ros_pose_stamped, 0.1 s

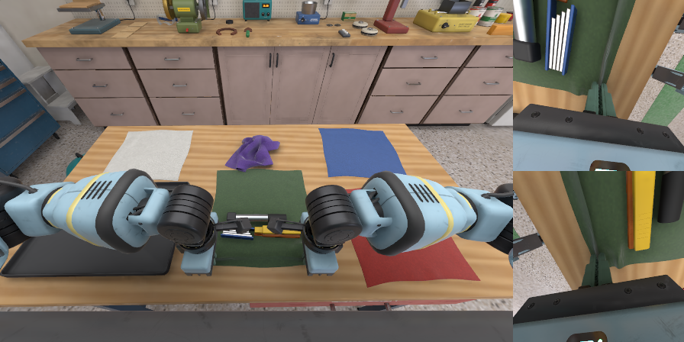R 321 -120 874, 0 -2 -100, 100 0 0, 2. L 321 106 874, 0 -1 -100, -100 1 0, 3. Base. Head 0 49. Camera 168 0 1358, 66 0 -75, 0 -100 0
right_pose: {position: {x: 0.3210, y: -0.1205, z: 0.8736}, orientation: {x: 0.707, y: 0.707, z: -0.005, w: 0.006}}
right_gripper: {position: 0.0024}
left_pose: {position: {x: 0.3208, y: 0.1065, z: 0.8736}, orientation: {x: 0.704, y: -0.710, z: 0.001, w: 0.003}}
left_gripper: {position: 0.0032}
base: {forward: 0.0000, left: 0.0000, turn_left: 0.000}
head: {pan: -0.001, tilt: 0.849}

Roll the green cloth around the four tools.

right_pose: {position: {x: 0.3227, y: -0.1215, z: 0.8715}, orientation: {x: 0.708, y: 0.706, z: -0.006, w: 0.008}}
right_gripper: {position: 0.0000}
left_pose: {position: {x: 0.3221, y: 0.1064, z: 0.8715}, orientation: {x: 0.704, y: -0.710, z: 0.002, w: 0.003}}
left_gripper: {position: 0.0058}
base: {forward: 0.0000, left: 0.0002, turn_left: 0.000}
